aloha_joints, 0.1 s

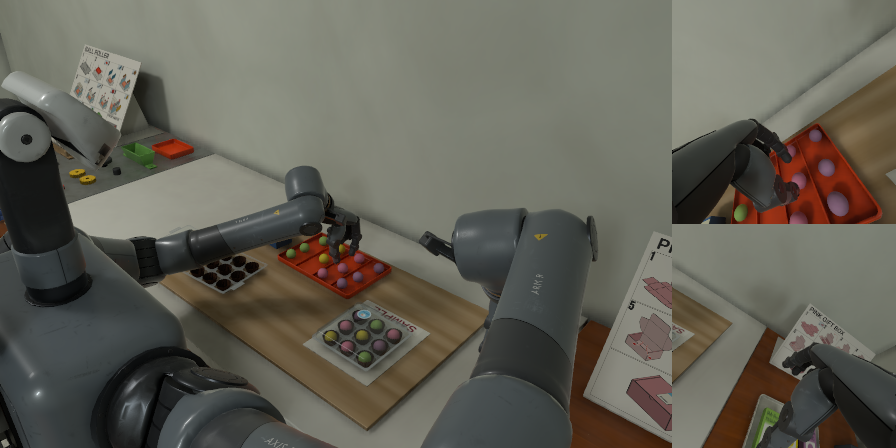R joints 55 118 -42 117 -82 61 -146, 481 -326 242, -1 0 -100, 99 -13 -1, 96, tips 17 -13 122, 29 106 123, 6 107 125, -18 107 121. L joints 40 36 -31 97 25 -85 49, 671 193 63, -1 0 -100, -99 -15 1, 15, tips 17 -25 124, 25 -68 125, 6 -44 75, -13 -40 66. Torso joints 537. Camera -87 -590 750, 60 63 -49, 72 -69 -1
[0.694, 0.630, -0.549, 1.686, 0.435, -1.481, 0.847, 0.15, 0.017, -0.025, 0.124, 0.025, -0.068, 0.125, 0.006, -0.044, 0.075, -0.013, -0.040, 0.066, 0.956, 2.053, -0.737, 2.043, -1.423, 1.069, -2.552, 1.00, 0.017, -0.013, 0.122, 0.029, 0.106, 0.123, 0.006, 0.107, 0.125, -0.018, 0.107, 0.121, 0.537]

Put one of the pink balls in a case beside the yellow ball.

[0.686, 0.630, -0.552, 1.684, 0.430, -1.472, 0.849, 0.15, 0.017, -0.025, 0.124, 0.026, -0.068, 0.126, 0.006, -0.044, 0.074, -0.013, -0.040, 0.066, 0.956, 2.053, -0.736, 2.043, -1.423, 1.070, -2.552, 1.00, 0.017, -0.013, 0.122, 0.029, 0.106, 0.124, 0.006, 0.107, 0.125, -0.018, 0.107, 0.121, 0.537]
